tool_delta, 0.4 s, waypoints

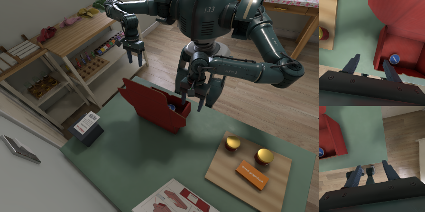R -209 544 723, -12 98 -17, -84 0 55, 60. L 65 581 424, -13 98 -17, -83 -1 56, 67. Base. Camera 704, -11 80 59, 99 14 0

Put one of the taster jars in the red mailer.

R500500500 L511387501500499500505 B500500500
